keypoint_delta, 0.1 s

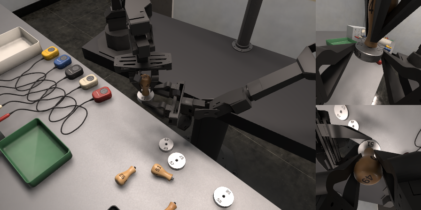R -38 546 527, 3 100 -3, -100 3 -4, 25. L -33 583 524, -98 -1 21, 21 1 98, 51. Camera 756, 0 76 65, 100 1 0

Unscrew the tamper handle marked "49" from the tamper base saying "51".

R500500500513500500486500499 L500500500498500490502500510
